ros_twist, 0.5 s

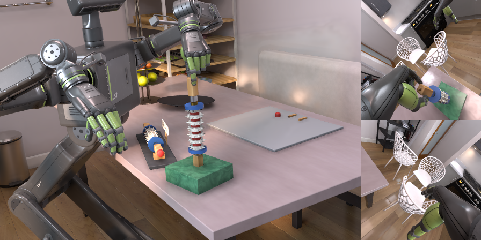R 299 -462 267, 0 0 -100, 94 -35 -1, 96, tips 15 -12 123, 21 106 124, 4 106 125, -13 107 122, -28 104 102. L 383 -84 322, -1 1 -100, -50 86 1, 19, tips 15 -23 124, 15 -70 125, 6 -44 65, -10 -41 58, -22 -41 52. Base. Camera 816 -1284 604, -35 89 -30, 93 35 -8

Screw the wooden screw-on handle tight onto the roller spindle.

right_twist: {linear: {x: -0.001, y: 0.000, z: 0.000}, angular: {x: 0.00, y: 0.00, z: 0.00}}
right_gripper: {position: 0.096}
right_thumb: {thumb_x: 0.000, thumb_y: 0.000, thumb_z: 0.000}
right_index: {index_x: 0.000, index_y: 0.000, index_z: 0.000}
right_middle: {middle_x: 0.000, middle_y: 0.000, middle_z: 0.000}
right_ring: {ring_x: 0.000, ring_y: 0.000, ring_z: 0.000}
right_little: {little_x: 0.000, little_y: 0.000, little_z: 0.000}
left_twist: {linear: {x: 0.002, y: 0.002, z: -0.001}, angular: {x: 0.02, y: 0.00, z: 2.06}}
left_gripper: {position: 0.023}
left_thumb: {thumb_x: 0.000, thumb_y: 0.004, thumb_z: 0.002}
left_index: {index_x: 0.000, index_y: -0.003, index_z: 0.002}
left_middle: {middle_x: 0.000, middle_y: 0.000, middle_z: 0.012}
left_ring: {ring_x: 0.000, ring_y: 0.004, ring_z: 0.010}
left_little: {little_x: 0.003, little_y: 0.005, little_z: 0.009}
cmd_vel: {linear: {x: 0.000, y: 0.000}, angular: {z: 0.000}}
